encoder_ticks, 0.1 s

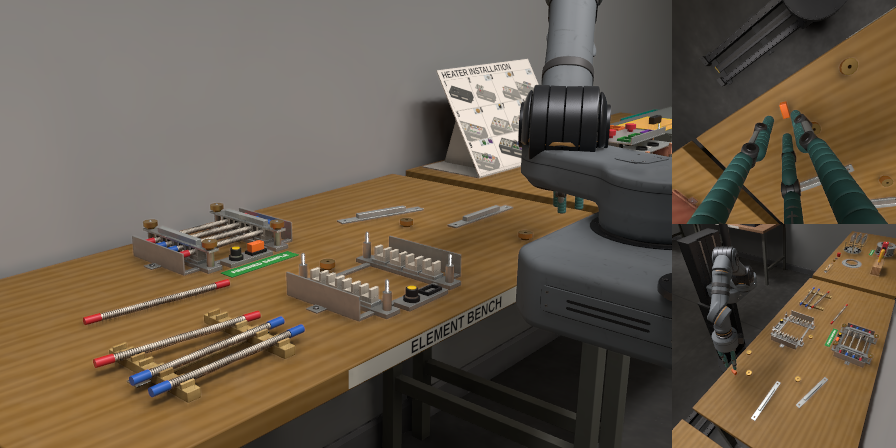R joints 15 48 42 86 -19 59 -87, 400 -429 80, -2 -4 -100, -17 98 -4, 32. Torso joints 742. Base. Camera -299 936 487, 66 -69 -29, -72 -69 -1
2215,2596,2524,3025,1836,2722,1062,32,742,0,0,2048

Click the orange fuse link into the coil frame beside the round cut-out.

2234,2584,2561,3019,1869,2708,1002,32,742,0,0,2048
